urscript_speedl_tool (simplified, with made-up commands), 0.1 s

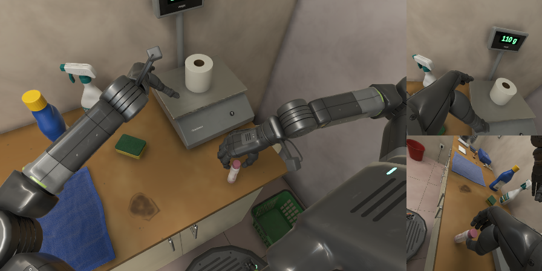R 123 625 326, -1 100 0, -100 -1 -1, 32, tips 15 23 124, 21 71 126, 4 70 125, -12 71 122, -28 73 109. L -90 492 508, 54 70 47, 64 2 -76, 96, tips 15 16 121, 21 -106 124, 4 -110 123, -13 -111 120, -28 -108 100. Camera 738, 4 83 56, 100 -5 0

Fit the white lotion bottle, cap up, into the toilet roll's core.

right: speedl(in_tool([0.000, 0.000, 0.000, 0.00, 0.00, 0.00]), a=5)
right: rq_move(168)
right: set_thumb([0.000, 0.000, 0.000])
right: set_index([0.000, 0.000, 0.000])
right: set_middle([0.000, 0.000, 0.000])
right: set_ring([0.000, 0.000, 0.000])
right: set_little([0.000, 0.000, 0.000])
left: speedl(in_tool([0.000, 0.000, 0.000, 0.00, 0.00, 0.00]), a=5)
left: rq_move(0)
left: set_thumb([0.000, 0.000, 0.000])
left: set_index([0.000, 0.000, 0.000])
left: set_middle([0.000, 0.000, 0.000])
left: set_ring([0.000, 0.000, 0.000])
left: set_little([0.000, 0.000, 0.000])
